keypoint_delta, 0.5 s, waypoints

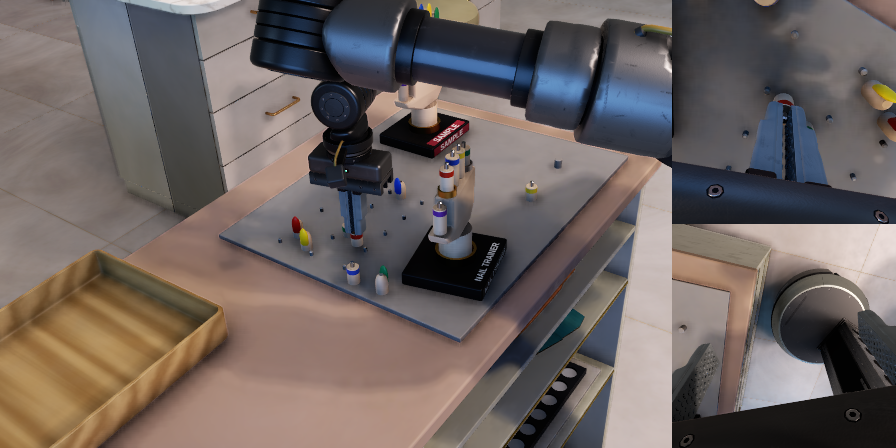R 550 448 1175, 0 100 0, 98 0 -21, 110. L -27 658 975, 0 100 0, -91 0 43, 5. Camera 708, -5 56 83, 100 8 0

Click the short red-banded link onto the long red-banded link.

R500500500 L528398478504500498496500502
